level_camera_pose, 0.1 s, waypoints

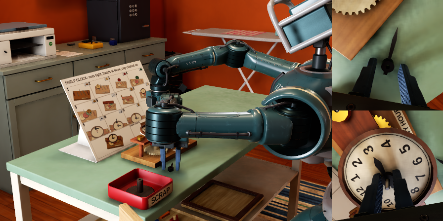R -23 509 1422, 0 100 0, 57 0 -82, 17. L 12 586 1267, 0 100 0, 99 0 -13, 33. Base. Camera 604, 0 30 95, 100 0 0
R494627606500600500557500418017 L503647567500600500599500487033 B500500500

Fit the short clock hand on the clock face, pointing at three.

R494627606500600500557500418033 L503646567500600500599500487000
